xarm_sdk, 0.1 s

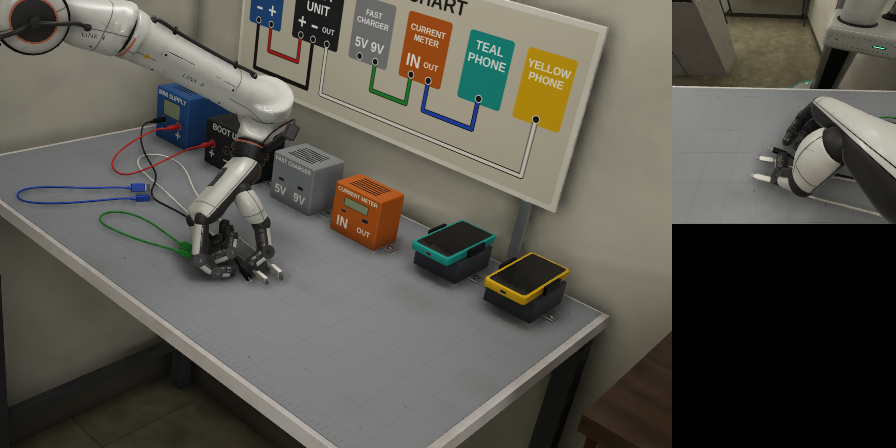R 691 -93 1, 22 -46 -86, -97 -8 -21, 6, tips 25 47 155, 26 86 155, 9 62 105, -14 57 94, -30 55 84. Base. Camera 245 -1148 674, 45 78 -44, 89 -44 14
arm.set_servo_cartesian([691.0, -93.4, 1.2, -166.4, -27.6, -91.9])
arm.set_gripper_position(36)
arm.move_thumb(24.6, 46.6, 154.8)
arm.move_index(25.6, 85.6, 154.9)
arm.move_middle(9.1, 61.6, 105.2)
arm.move_ring(-13.9, 57.2, 93.8)
arm.move_little(-30.0, 55.3, 84.4)
base.move(0.0, 0.0, 0.0)

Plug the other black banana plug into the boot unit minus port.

arm.set_servo_cartesian([692.8, -97.9, -2.7, -165.8, -27.7, -92.1])
arm.set_gripper_position(3)
arm.move_thumb(24.6, 51.4, 154.8)
arm.move_index(25.6, 83.7, 156.9)
arm.move_middle(9.0, 61.7, 105.5)
arm.move_ring(-14.1, 57.3, 93.5)
arm.move_little(-30.2, 56.0, 83.7)
base.move(-0.1, 0.0, 0.0)
